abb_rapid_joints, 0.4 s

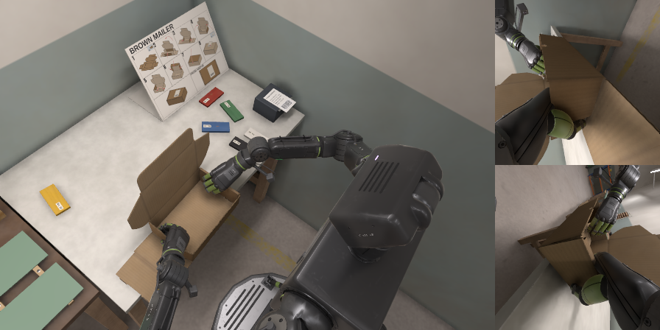R joints 31 46 -51 105 66 -45 -63, 470 -130 831, 51 3 -86, -4 100 1, 5, tips 16 42 122, 21 61 124, 5 62 124, -12 62 121, -27 63 109. L joints 44 52 -81 112 19 -28 -17, 461 118 821, 70 6 -71, -4 100 4, 0, tips 17 -39 124, 24 -51 124, 4 -51 126, -12 -51 121, -27 -50 109. Torso joints 451. Base. Camera 122 365 1883, 24 -50 -83, -79 -59 13
T_ROB_R: MoveAbsJ [31.0,45.9,-51.3,104.9,65.7,-44.6,-63.3], vmax, fine, tool0;
T_ROB_R: g_MoveTo 5.0;
T_ROB_R: Set_thumb [15.8,41.5,122.2];
T_ROB_R: Set_index [21.2,61.0,124.2];
T_ROB_R: Set_middle [4.5,62.0,124.4];
T_ROB_R: Set_ring [-12.3,62.1,120.6];
T_ROB_R: Set_little [-27.0,63.2,109.0];
T_ROB_L: MoveAbsJ [44.3,51.5,-81.2,112.1,18.9,-28.0,-17.4], vmax, fine, tool0;
T_ROB_L: g_MoveTo 0.0;
T_ROB_L: Set_thumb [17.2,-38.9,124.0];
T_ROB_L: Set_index [23.7,-50.5,123.7];
T_ROB_L: Set_middle [4.1,-51.0,125.5];
T_ROB_L: Set_ring [-11.9,-50.7,120.7];
T_ROB_L: Set_little [-27.0,-50.0,108.6];
Set_torso [451.3];
Set_base [0.0,0.0,0.0];

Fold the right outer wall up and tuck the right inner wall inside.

T_ROB_R: MoveAbsJ [23.6,47.2,-49.9,109.5,49.9,-32.5,-62.2], vmax, fine, tool0;
T_ROB_R: g_MoveTo 0.0;
T_ROB_R: Set_thumb [15.5,44.1,121.7];
T_ROB_R: Set_index [21.3,61.1,124.1];
T_ROB_R: Set_middle [4.2,61.5,124.9];
T_ROB_R: Set_ring [-12.6,60.0,120.0];
T_ROB_R: Set_little [-27.8,63.0,109.0];
T_ROB_L: MoveAbsJ [43.7,51.4,-81.7,110.9,18.8,-27.4,-17.6], vmax, fine, tool0;
T_ROB_L: Set_thumb [19.4,-70.6,107.8];
T_ROB_L: Set_index [19.9,-37.5,117.3];
T_ROB_L: Set_middle [4.8,-41.7,120.5];
T_ROB_L: Set_ring [-11.5,-48.3,119.6];
T_ROB_L: Set_little [-26.9,-49.4,108.4];
